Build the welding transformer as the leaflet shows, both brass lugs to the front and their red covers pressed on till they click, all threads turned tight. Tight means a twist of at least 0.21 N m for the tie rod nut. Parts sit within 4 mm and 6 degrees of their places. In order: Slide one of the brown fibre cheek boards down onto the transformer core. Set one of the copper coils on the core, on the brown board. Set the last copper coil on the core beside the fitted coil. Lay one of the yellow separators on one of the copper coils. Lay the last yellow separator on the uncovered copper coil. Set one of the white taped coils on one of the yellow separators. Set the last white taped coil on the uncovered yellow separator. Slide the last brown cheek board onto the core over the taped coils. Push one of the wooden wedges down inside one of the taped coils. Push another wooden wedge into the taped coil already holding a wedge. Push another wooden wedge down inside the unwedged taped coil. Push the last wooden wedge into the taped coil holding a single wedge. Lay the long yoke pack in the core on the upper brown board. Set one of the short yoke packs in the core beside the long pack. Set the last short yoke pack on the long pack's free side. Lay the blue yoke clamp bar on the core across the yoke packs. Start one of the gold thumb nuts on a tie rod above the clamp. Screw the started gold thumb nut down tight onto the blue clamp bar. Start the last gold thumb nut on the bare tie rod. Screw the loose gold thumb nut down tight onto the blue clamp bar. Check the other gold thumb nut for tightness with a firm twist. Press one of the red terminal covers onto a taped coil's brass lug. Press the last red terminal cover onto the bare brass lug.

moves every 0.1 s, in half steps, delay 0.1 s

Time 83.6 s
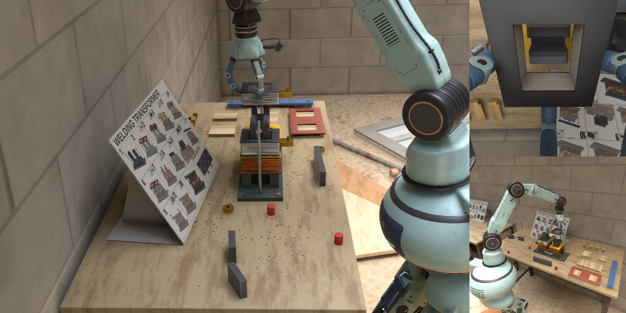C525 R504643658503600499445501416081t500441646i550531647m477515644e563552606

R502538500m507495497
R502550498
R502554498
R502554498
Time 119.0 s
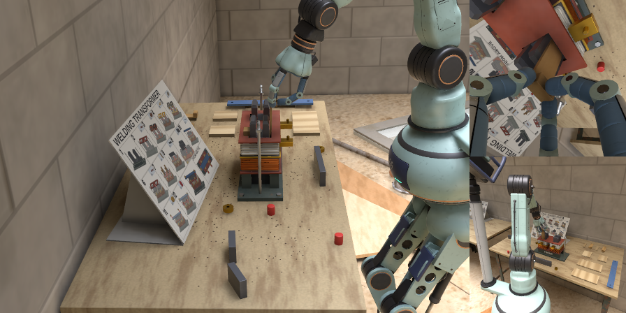C525 R522643628461592501535516408018t500478646i505503640m481513647e611538654

R498572500500500498500t501514494m510481492
R500562500500500498500
R500548500500500498500
R500526500
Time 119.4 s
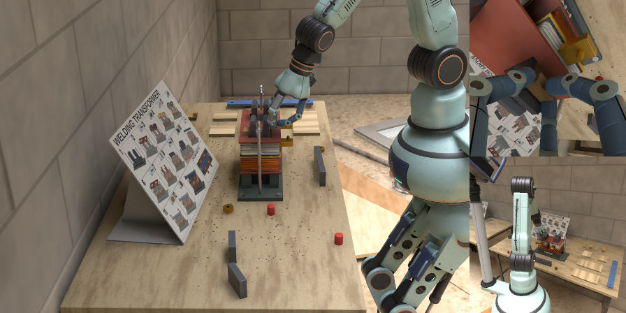C525 R521656628463593501536516408018t500477646i505503640m481513647e604540652

R502508500
hold
hold
R500500502t501511496m511490495
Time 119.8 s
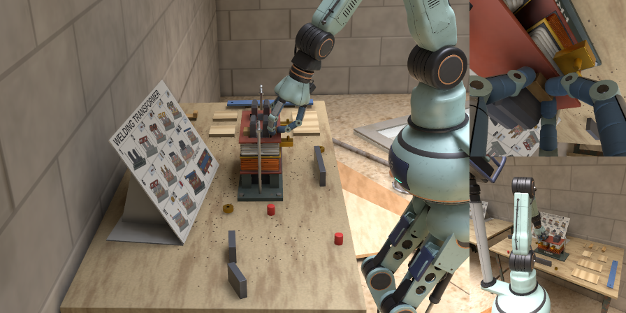C525 R522660628463593501536516408018t500477647i505503640m481512647e602540651

Rt500504499m503495499
Rt500499500i501501500m499500500
R502498500t500497500i503502501m497501500
Rt500495500i505503501m495502500
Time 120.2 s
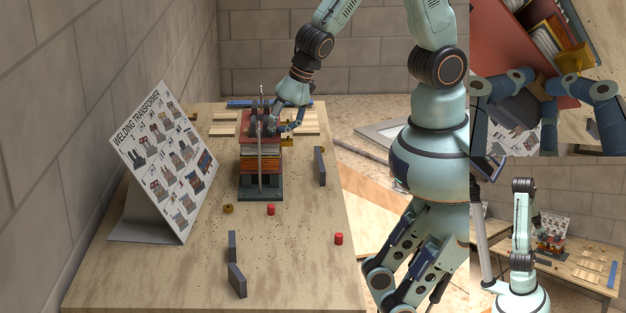C525 R522659628463593501536516408022t500475647i506504640m479514647e602540651

Rt500490499i516509504m491503499
Rt500492499i517510505
R506480499t500497500i515509505m492502499
R512454500498500502500i510505503m493501500
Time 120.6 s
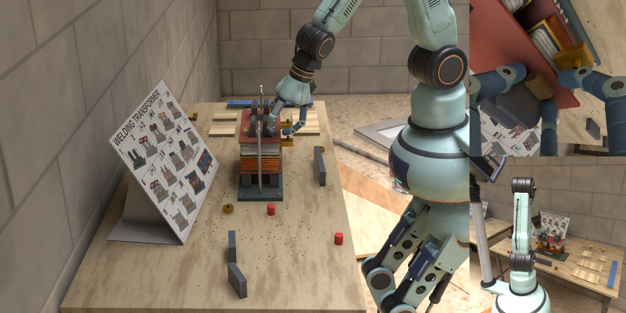C525 R522658628463593501536516408045t500466646i522513645m473517646e603540651

R514428514492510511500m495500500
R511412535485520522500i503502501m501499500
R492414560476540528500
R471428579466558529500
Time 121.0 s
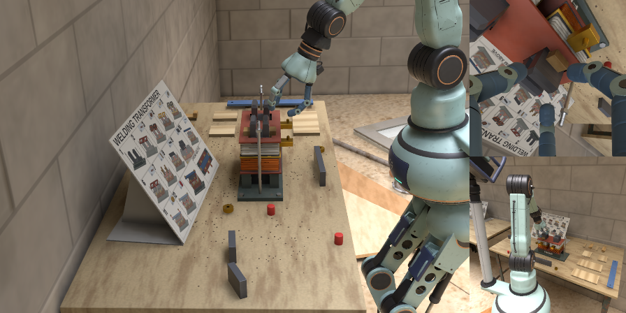C525 R523640635450586498518508402049t500468647i527516646m470516646e621536658

R458448585460566528500i501500500m502500500
R452464586455568527500
R448472588453568525500
R444478591451566525500
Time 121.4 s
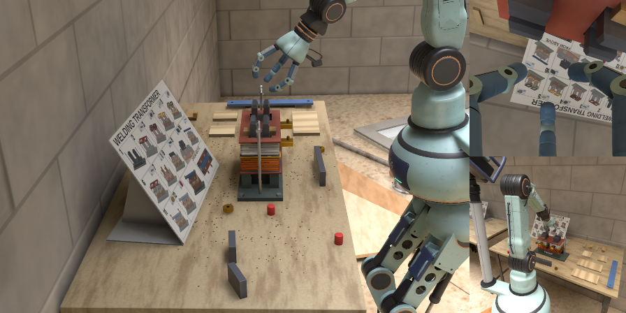C525 R514632651435576500475479405048t500468647i527516646m472516646e626535659

R444486589451560523500
R447492582454552521500
R445498581454550521500
R440512587449550521500
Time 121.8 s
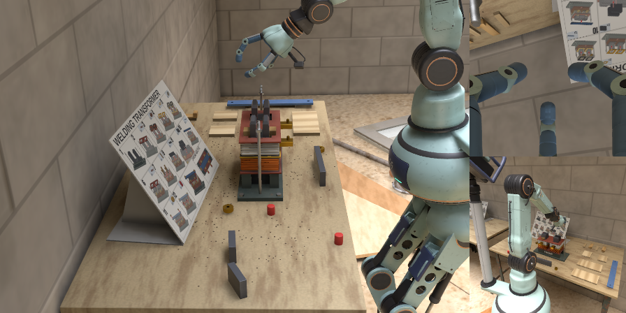C525 R500629670424564507444440443048t500468647i528516646m472516646e616536658

R433528594441554523500
R430546593434552521500
R434564588432550522500
R437578584430546522500
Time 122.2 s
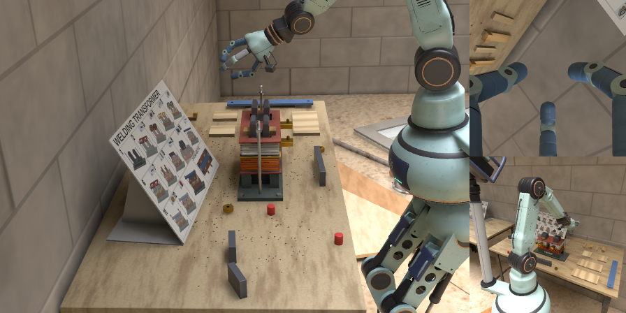C525 R487636688418557509443418494048t500468647i528516646m472516646e601540662

R441588579430544522500
R446596576430540520500
R448600572428534522500
R449602570430530522500
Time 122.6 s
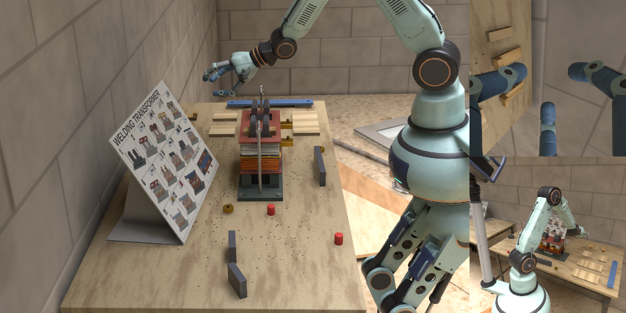C525 R473657706412547507466427559048t500468647i528516646m472516646e573558679

R451604566438526521500
R452604559452518517500
R457598551467512513500
R468582531485506506500
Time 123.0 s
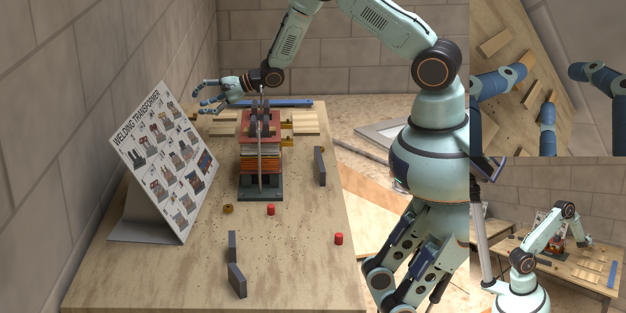C525 R462678720408538505485452586048t500468647i528516646m472516646e558580692

R480558515
R490530503498500500500
hold
hold
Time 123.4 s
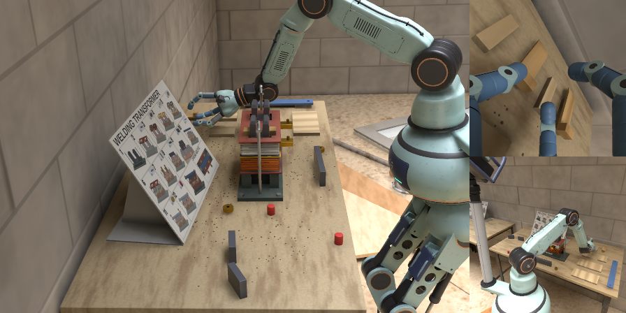C525 R459685722407537505486454588048t500468647i528516646m472516646e555588695

hold
R498500500
R496504499
R489516493502500500500
R483526492
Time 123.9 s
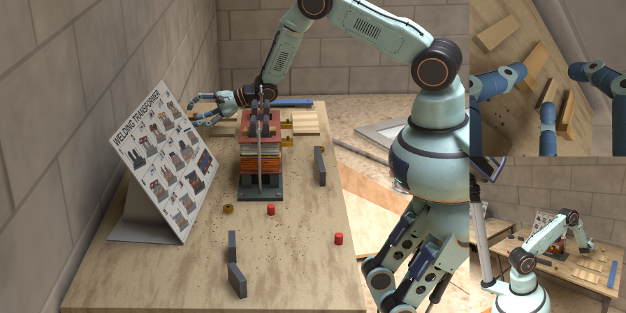C525 R458687721407537505486454587048t500468647i528516646m472516646e554589694

R483532494
R488526498
R496514499
hold
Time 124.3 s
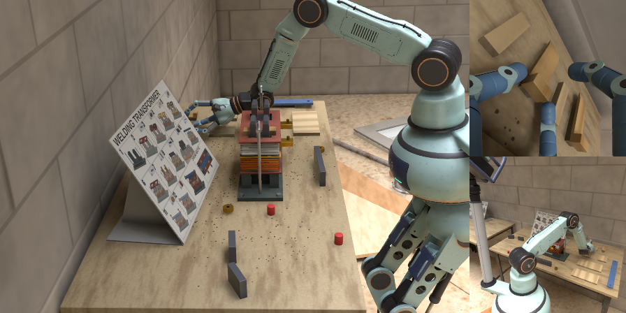C525 R455692721407538505486453587048t500468647i528516646m472516646e551594694

hold
Rt500509500i493496501m506496501
Rt500513500i490494501m509494501
Rt500513500i490494500m510494500
Rt500513499i488493499m511494499
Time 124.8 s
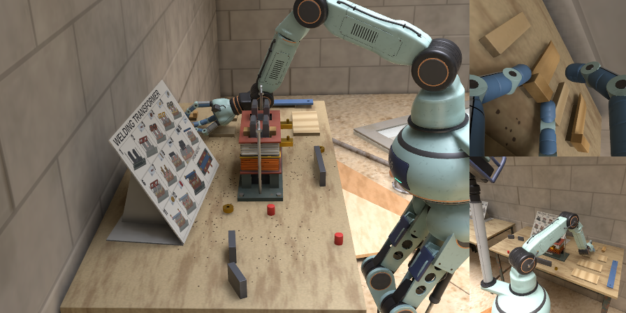C525 R455692720407538505486453587034t500477647i522512647m477513647e551594694

Rt500504498i496498498m505496497
Rt500507495i492496495m511490493
Rt500511493i489494492m517485489
Rt500513493m515486491
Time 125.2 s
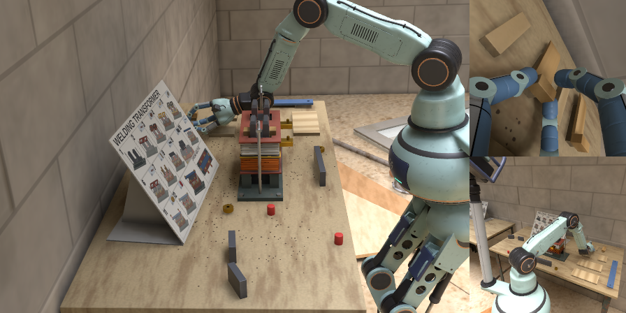C525 R455692720407538505486453587026t500479647i514508645m480515647e551594694

hold
Ri498499499m511485493
Rt500512495m511484493
hold
Rm510483493
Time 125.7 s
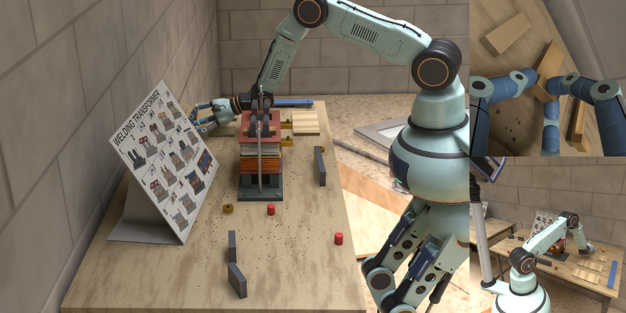C525 R455692720407538505486453587018t500479646i506503640m482515646e551594694

R500494498
R503476495m510482493
R510454486501502494500
R523430464503506479500
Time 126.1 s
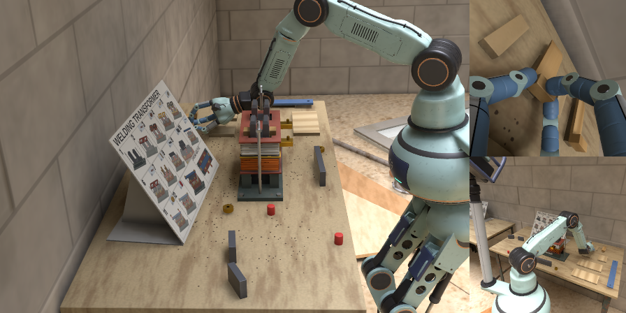C525 R455690720407538505486453587018t500479646i505503640m481515646e552592694

R535414445505510465500
R541406434511512448500
R543408431516510439500
R541406434519508437500
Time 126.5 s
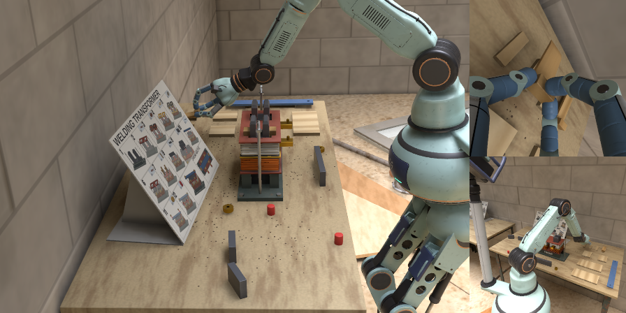C525 R464671708424563515478453585018t500479646i505503640m481514646e566563676

R537404434517506437500m510482492
R536404428509512438500
R537412422499518439500
R539424418487520439500
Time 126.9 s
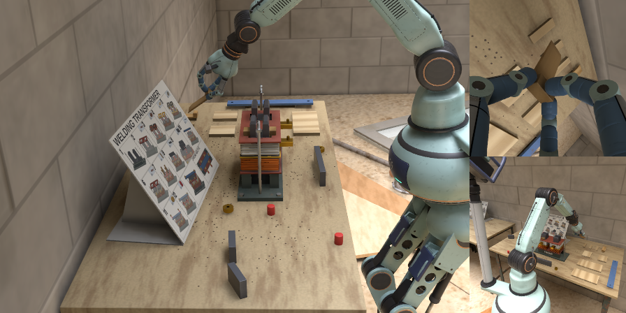C525 R474651694459587526464458583018t500479647i505503639m480513646e574555664

R542434411477522437500
R546446409470518434500
R548456408468510434500
R550464412469502442500
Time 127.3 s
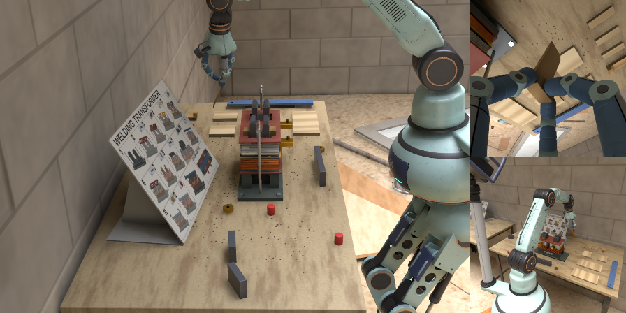C525 R485637675507599513463490592018t500479647i505503639m479513646e564563661

R552476422477498455500
R544492443486496470500
R533504465493496481500
R516506486
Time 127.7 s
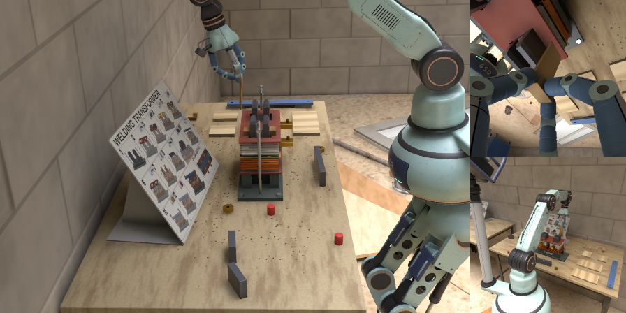C525 R496633660534594501462513592018t500479647i505503639m479513646e560568659

hold
R500500500
hold
R502502500498498498500
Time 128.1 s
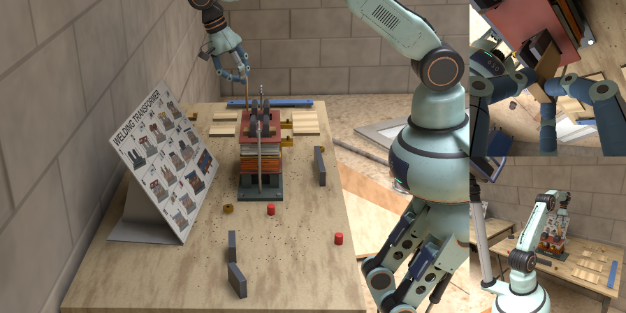C525 R497634659537593500462515591018t500479647i505503639m479513646e560568659

R506512497497498496500
R509522495497498494500
R507528495497498496500
R506536497
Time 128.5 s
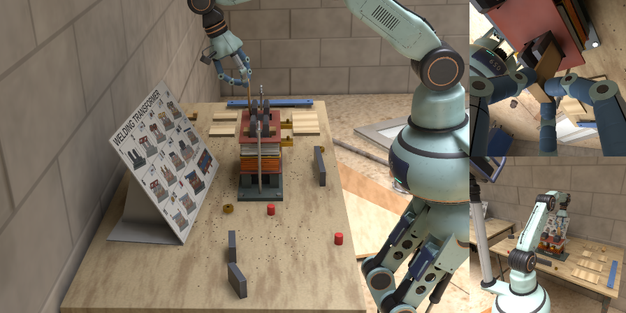C525 R499638658540592499461518590018t500479647i505503639m479513646e560568658

R504548499
R502560500500500502500
R502570500501500504500
R502570500
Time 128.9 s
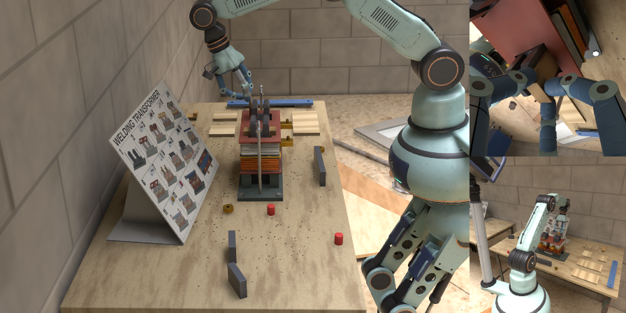C525 R499648658539592499460518590018t500478647i505503639m479513646e559569658

R502558500499500504500
R502542500
R502522500500500502500
hold
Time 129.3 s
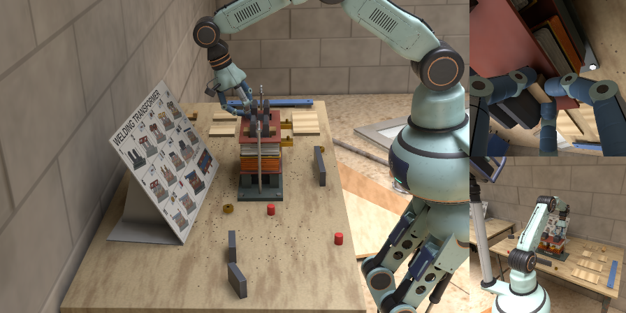C525 R500659658537593499460517590018t500478647i505503639m480513646e558571658

hold
R500500500t500509496m509491496
Rt500502499m502497499
R500498500t500498500i501501500m499501500
Rt500496500i503502501m497501500
Rt500494500i509505502m494502500
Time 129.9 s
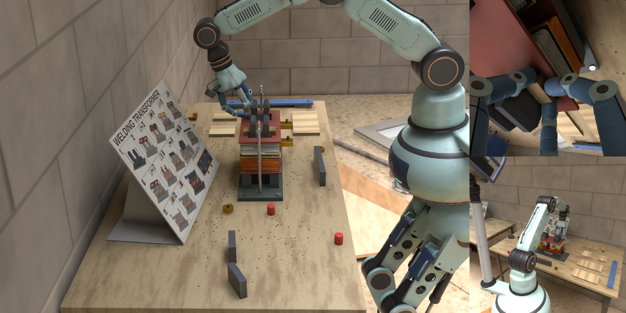C525 R500659658537593499460517590021t500477647i505503639m479515647e557571658

Rt500490500i517509505m490504500
Rt500493500i517510505m489504500
R496484501t500494500i515509505m489503500
R488468504t500498500i512507504m490501500
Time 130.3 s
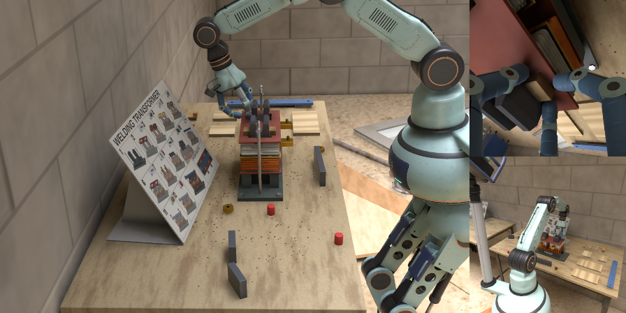C525 R499659658537593499460517590039t500468647i516509642m474518646e558571658

R481470523503504506500t500501500i506503502m493500500
R475488550508506513500t500501500m503498500
R467502577520502527500m507497500
R461512598534496544500
